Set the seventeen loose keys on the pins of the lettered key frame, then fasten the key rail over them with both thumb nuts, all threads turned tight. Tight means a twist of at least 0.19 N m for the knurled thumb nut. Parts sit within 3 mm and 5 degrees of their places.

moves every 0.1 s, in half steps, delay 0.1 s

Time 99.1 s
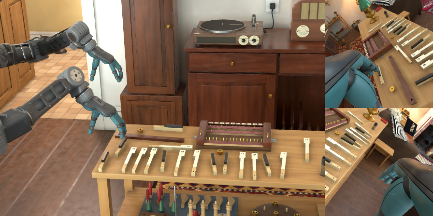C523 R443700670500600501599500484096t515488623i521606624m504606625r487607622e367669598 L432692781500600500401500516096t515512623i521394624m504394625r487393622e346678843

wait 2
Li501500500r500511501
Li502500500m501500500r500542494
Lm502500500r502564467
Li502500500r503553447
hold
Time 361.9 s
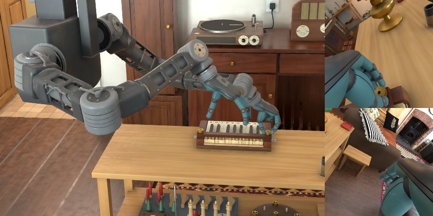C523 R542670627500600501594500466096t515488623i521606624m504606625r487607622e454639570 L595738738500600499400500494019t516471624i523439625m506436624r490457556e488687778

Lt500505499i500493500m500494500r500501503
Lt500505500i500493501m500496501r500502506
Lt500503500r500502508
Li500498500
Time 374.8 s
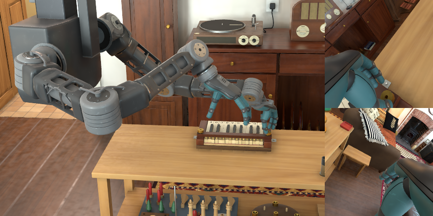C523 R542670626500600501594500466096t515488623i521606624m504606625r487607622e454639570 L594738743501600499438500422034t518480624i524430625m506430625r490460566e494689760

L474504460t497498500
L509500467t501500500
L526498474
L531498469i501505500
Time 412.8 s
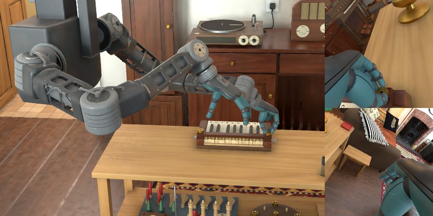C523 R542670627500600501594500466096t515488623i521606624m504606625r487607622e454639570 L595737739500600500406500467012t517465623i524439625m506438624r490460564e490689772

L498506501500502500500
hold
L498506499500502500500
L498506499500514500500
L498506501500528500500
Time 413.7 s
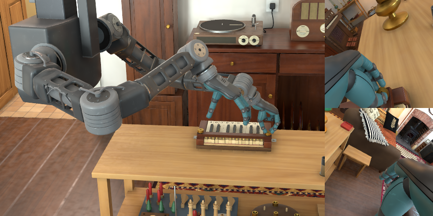C523 R542670627500600501594500466096t515488623i521606624m504606625r487607622e454639570 L595737739501600500400501491011t518465623i524439624m506438624r490460564e488687778

L497508503499540502500t498493499i500502500m500504499r500500499
L497508503500536500500t497492498i500503500
L497508503500524500500t497492497m500505498r500500499
Lt497490496i500502499m500505498r500500499
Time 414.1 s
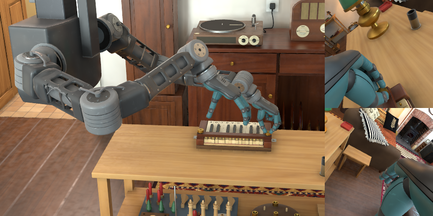C523 R542670626500600501594500466096t515488623i521606624m504606625r487607622e454639570 L595737739501600499402501517009t520464623i523442624m506438624r490459562e488684782

Lt496490496i499503499m500506498r500500499
Lt496489496r500500499
Lt496488496i499503499m500506498
L497506503t496494498i500499500m500503499r500500501
Lt495505500i501492501m500496500r500501503
Lt495513501i501488501m500492501r500501505
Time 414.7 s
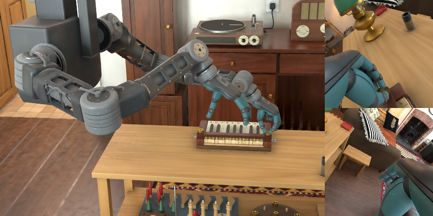C523 R542670626500600501594500466096t515488623i521606624m504606625r487607622e454639570 L595737739501600499402501522009t520464623i523442624m506438624r490459561e488684783

Lt494515502i501488501m501491501
Lt495516502
Lt498507501
Lt500501500
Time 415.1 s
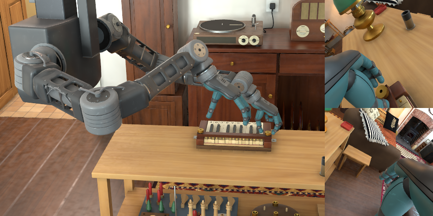C523 R542671627500600501594500466096t515488623i521606624m504606625r487607622e454639570 L594738739500600499402501522034t514478624i524429625m507429625r490460566e488684783

Lt501498500
hold
hold
L500500500500484500500t500497500i500501500m499501500
L500502500500468500500t501493499i499503500m499504499r500500498
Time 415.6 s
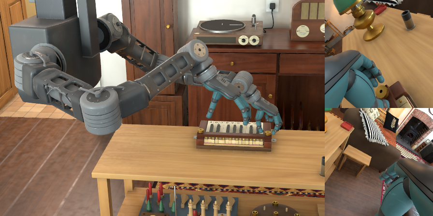C523 R542670627500600501594500466096t515488623i521606624m504606625r487607622e454639570 L594738739500600499402501521033t515477624i524429625m507429625r490460566e488684783

L501502498500460500500t500499500i500501500m500501500r501500500
L501500498500460500500t500502500
L502498499500462500500r500500501
L502500499500462500500t500502500
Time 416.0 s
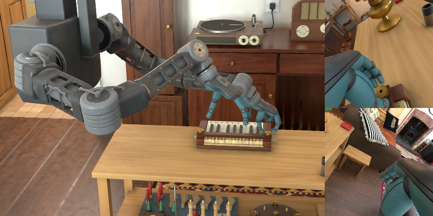C523 R542670626500600501594500466096t515488623i521606624m504606625r487607622e454639570 L594738739500600499400500493030t515476624i524430625m506430625r491460566e488687779

L501500498502462501500
L501500498502462501500
L501500498500462500500
L501500498500462500500
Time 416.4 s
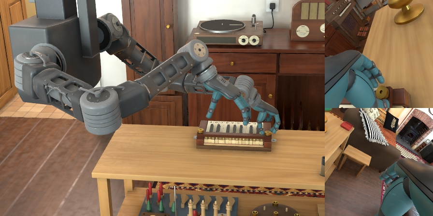C523 R542670626500600501594500466096t515488623i521606624m504606625r487607622e454639570 L595738739500600499406500466031t515477624i524430625m507430625r490460566e489689773

L500500500500462500500e514500471
L502500499500462500500
L502500501502462501500
L501500498502462501500
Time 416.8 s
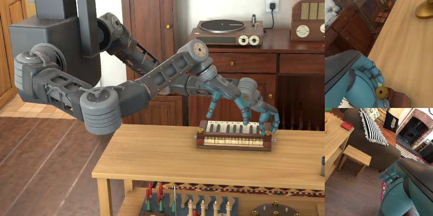C523 R542670627500600501594500466096t515488623i521606624m504606625r487607622e454639570 L595738739500600499419500442031t515477624i524430625m507430625r490460566e491690766

L501500498500462500500
L501500498500464500500
L500500500500476500500
hold
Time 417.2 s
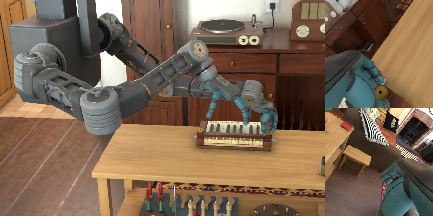C523 R542670627500600501594500466096t515488623i521606624m504606625r487607622e454639570 L595738738500600499436500423031t515477624i524430625m507430625r490460566e495689758

L499500502
hold
Lt500494500i500505500m500506500
Lt500496500i500503500m500502500
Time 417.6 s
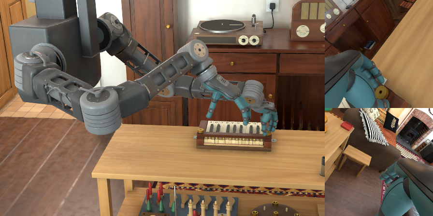C523 R542670627500600501594500466096t515488623i521606624m504606625r487607622e454639570 L595738739500600499438500422031t515477624i524430625m507430625r490460566e495689757

L500500500500498500500t501482496i499508498m499508497r500500498
Lt500496500i500505500m500505500r500500501
Lt500503501m500504501r500500501
Lt500497499i499500500m500501500r500500501
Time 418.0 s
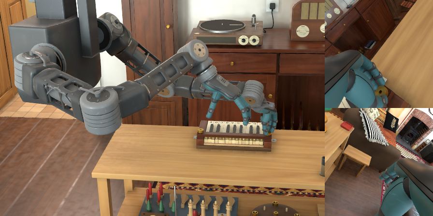C523 R542670626500600501594500466096t515488623i521606624m504606625r487607622e454639570 L595738738500600499438500421018t515469624i524436625m506435625r490460566e495689757

Lt500494499i499499500r500500498
Lt500490498i499502499m500502499
Lt500493499
Lm500504499r500499499
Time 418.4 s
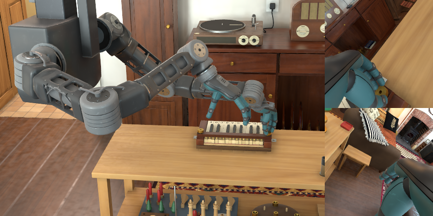C523 R542670626500600501594500466096t515488623i521606624m504606625r487607622e454639570 L595738738500600499438500421017t515468624i523436625m506435625r490460564e495689757

L500502500500502500500
L500502500500514500500
L500502500500526500500r500500499
L498502501500532500500i500502500
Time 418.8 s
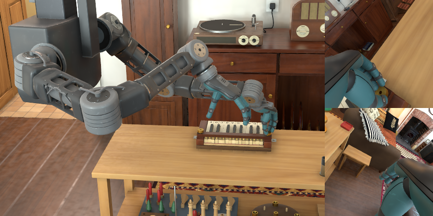C523 R542670627500600501594500466096t515488623i521606624m504606625r487607622e454639570 L595738738500600499434500425017t515469624i523437625m506436625r490459564e495689758

L498502501500532500500
L498502501500532500500
L500504500500534500500
L500504500500534500500
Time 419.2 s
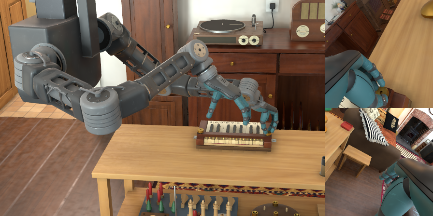C523 R542670627500600501594500466096t515488623i521606624m504606625r487607622e454639570 L595738739500600500419500442015t516467624i523438625m506437625r490459563e492690764

L498504499500534500500
L498506501500532500500
L498506501500530500500
L498506501500520500500
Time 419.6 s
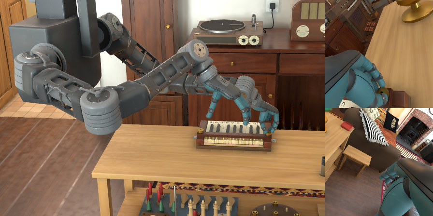C523 R542670627500600501594500466096t515488623i521606624m504606625r487607622e454639570 L595737739501600500406500465012t517466624i523439625m506438624r490459563e489690771

Lt499496499i500501500m500502500
hold
hold
L498506501499514502500
